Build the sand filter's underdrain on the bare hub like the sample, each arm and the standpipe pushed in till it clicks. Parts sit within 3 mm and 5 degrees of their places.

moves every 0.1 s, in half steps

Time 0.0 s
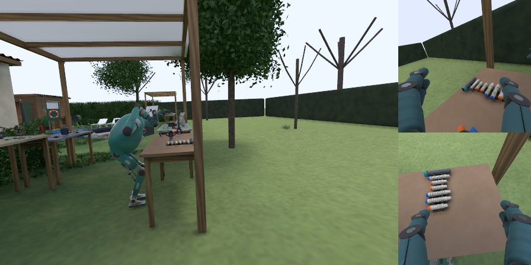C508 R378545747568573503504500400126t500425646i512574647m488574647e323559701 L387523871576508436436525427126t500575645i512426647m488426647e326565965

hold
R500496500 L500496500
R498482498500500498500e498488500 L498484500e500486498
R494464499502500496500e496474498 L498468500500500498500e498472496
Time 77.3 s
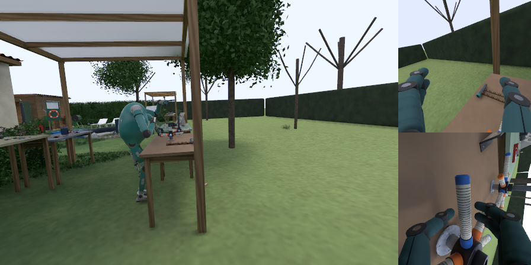C508 R365589890531562573525421557037t500472645i512527647m488527647e347576775 L402488900575508434434525429126t500575645i512426647m488426647e327527990

R515480489505496514500
R526478493507496520500
R535476490509494525500
R543468484511494527500
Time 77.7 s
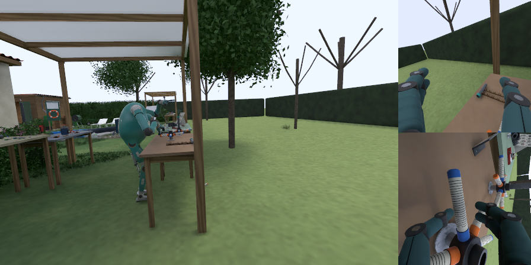C508 R370584887519562576533423554038t500472645i512527647m488527647e354569771 L402488900575508434434525429126t500575645i512426647m488426647e327527990

R551464477510498529500
R560460463509504527500
R571456450505510524500
R576456434501516518500
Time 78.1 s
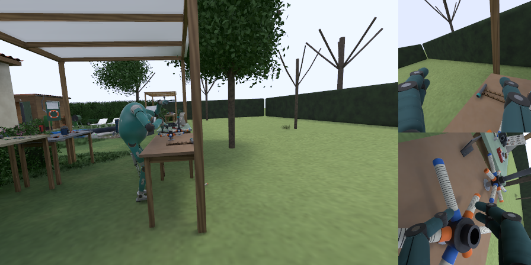C508 R382576880509560579549428549038t500472645i512527647m488527647e362555761 L402488900575508434434525429126t500575645i512426647m488426647e327527990

R578460420495520510500
R577468412492524504500
R575474410490528499500
R575484406490530497500
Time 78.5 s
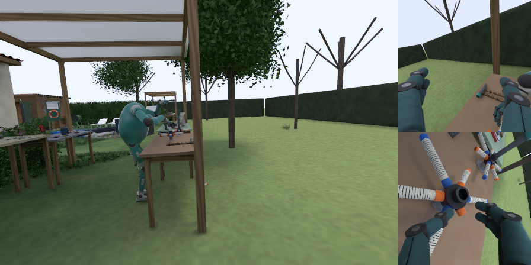C508 R399569862520565574560433543038t500472645i512527647m488527647e361541749 L402488900575508434434525429126t500575645i512426647m488426647e327527990

R573492404488530493500
R573500406488530491500
R575506406488530491500
R577512408486530491500
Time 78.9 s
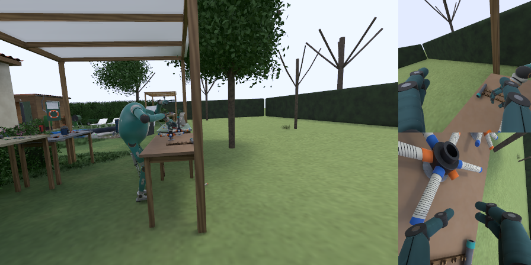C508 R416569841538569562566433534038t500472645i512527647m488527647e355531741 L402488900575508434434525429126t500575645i512426647m488426647e327527990

R579518410486532491500
R581524414486532491500
R583532416486532493500
R584536422486532495500
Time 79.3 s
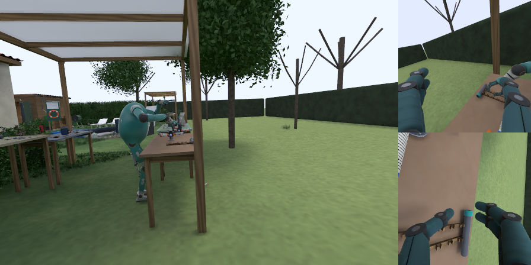C508 R431573824553571547568432526038t500472645i512527647m488527647e353531739 L402488900575508434434525429126t500575645i512426647m488426647e327527990

R586542429486532497500
R588546437484532501500
R589550445482530505500
R582550456484526507500
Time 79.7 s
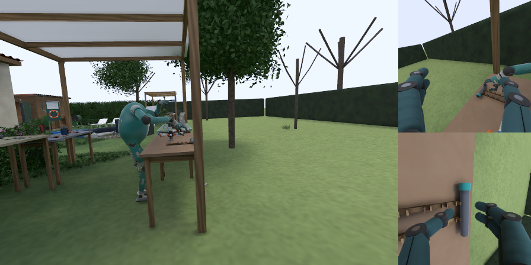C508 R453584808561576523574435517038t500472645i512527647m488527647e360537746 L402488900575508434435525429126t500575645i512426647m488426647e327527990

R572548468485522509500
R555540479489516509500
R537530488494508506500
R518518495
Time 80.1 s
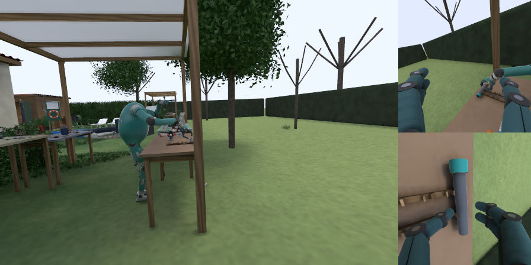C508 R465593802558581510580441513038t500472645i512527647m488527647e368541756 L402488900575508434434525429126t500575645i512426647m488426647e327527990

hold
R500500500500500500500
hold
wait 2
R504508502
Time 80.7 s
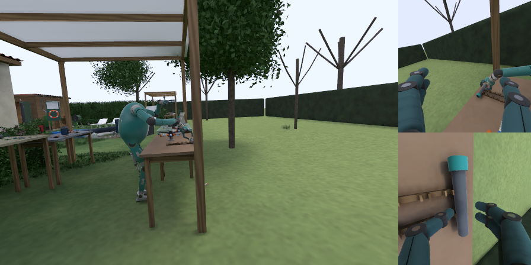C508 R466593802558581510580441513038t500472645i512527647m488527647e369542756 L402488900575508434434525429126t500575645i512426647m488426647e327527990

R508520504
R512530505498502500500
R514532505
R514530505
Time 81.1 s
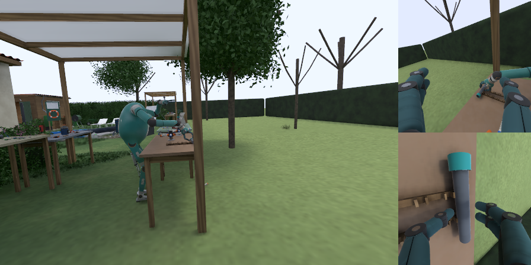C508 R468599803558581508580441512038t500472645i512527647m488527647e370544760 L402488900575508434434525429126t500575645i512426647m488426647e327527990

R514526503
R510520501
R508514502
R504510502
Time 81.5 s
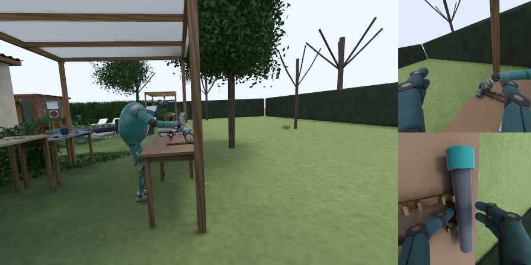C508 R471603803558581508580441512038t500472645i512527647m488527647e371547763 L402488900575508434434525429126t500575645i512426647m488426647e327527990

R502506500
hold
hold
hold
Rt500504501i500494500m500494500
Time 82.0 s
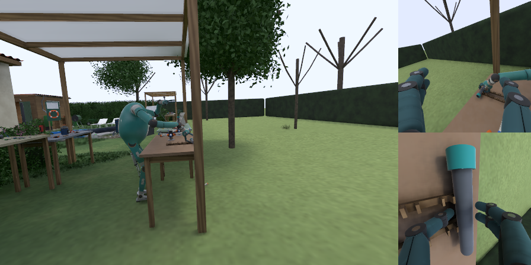C508 R471604804558581508580441512038t500472645i512527647m488527647e371547763 L402488900575508434434525429126t500575645i512426647m488426647e327527990

hold
hold
Rt500505500i500494500m500494500
Rt500506500i500494500m500498500
R500502500t500508497i500494498m500494498
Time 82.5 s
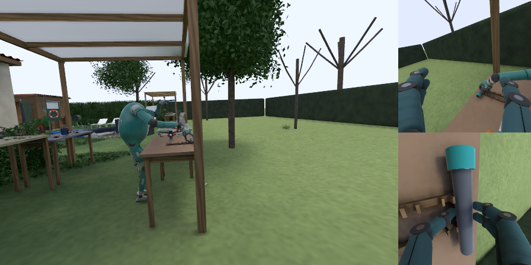C508 R471604804558581508580441512028t500476646i512521648m488522647e371547763 L402488900575508434434525429126t500575645i512426647m488426647e327527990

Rt500521491i500484494m500483494
Rt500533482i500473488m500473488
R500488500t500535480i500471486m500471486
R500466500t500535481i500469486m500469486
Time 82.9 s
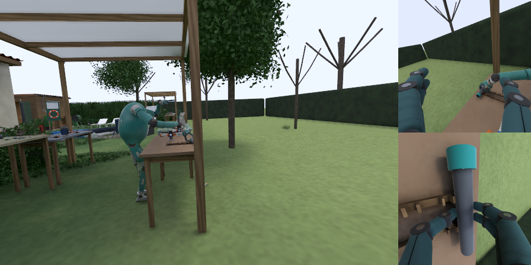C508 R471603804558581508580441512024t500479644i512521647m488521647e371547763 L402488900575508434434525429126t500575645i512426647m488426647e327527990

R495446510506500500500
R483442523512500503500
R466444540524498505500
R449444559536496508500
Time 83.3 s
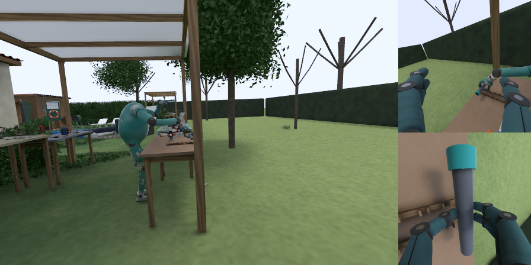C508 R466591810556581519581442506024t500479644i512521647m488521647e370543759 L402488900575508434434525429126t500575645i512426647m488426647e327527990

R436446575546496510500
R428448580547494513500e471502472
R423452584549492513500e471506476
R423452586547492513500
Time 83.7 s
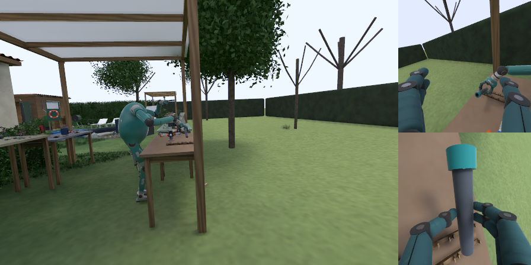C508 R452581825549575545586449492024t500479644i512521647m488521647e364544753 L402488900575508434434525429126t500575645i512426647m488426647e327527990

R421454586547492515500
R421456584547490515500
R421456584547490515500
R419454584547490515500
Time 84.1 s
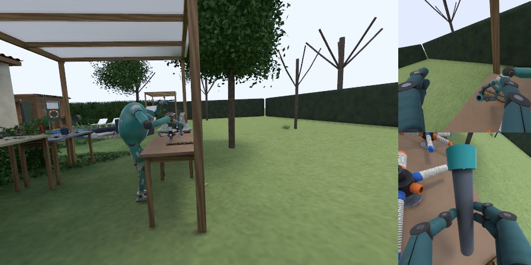C508 R432569846536557574592465482024t500479644i512521647m488521647e358550753 L402488900575508434434525429126t500575645i512426647m488426647e327527990

R417456582547490515500
R417458582549490515500
R417458582549490515500
R415458582551490515500
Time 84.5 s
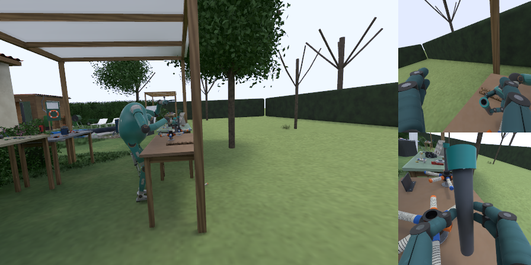C508 R414558864525530592596483479024t500479644i512521647m488521647e351561757 L402488900575508434434525429126t500575645i512426647m488426647e327527990

R420464576549492515500
R430472566545492514500
R445482553536494510500
R458496538524496507500t500533482i500469485
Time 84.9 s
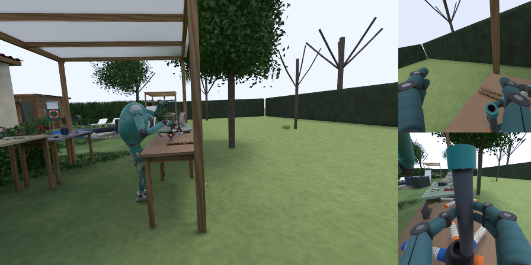C508 R400552877519503598598498481024t500479644i512521647m488521647e341573766 L402488900575508434434525429126t500575645i512426647m488426647e327527990

R473502525514498505500
hold
hold
R502500500500498500500
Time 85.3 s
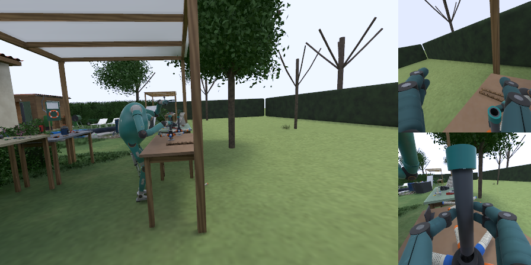C508 R398553879519500598598500481024t500479644i512521647m488521647e338576769 L402488900575508434434525429126t500575645i512426647m488426647e327527990

hold
hold
hold
R498502498
R498506496
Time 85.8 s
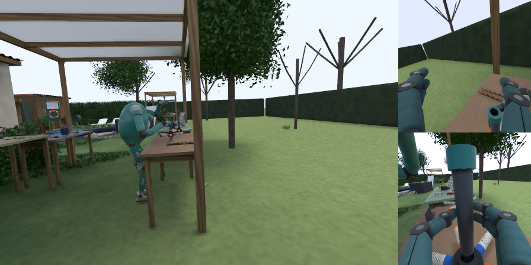C508 R398553879518500598598500482024t500479644i512521647m488521647e338576769 L402488900575508434434525429126t500575645i512426647m488426647e327527990

R498506496
R498508496
R498512498500500498500
R500516500
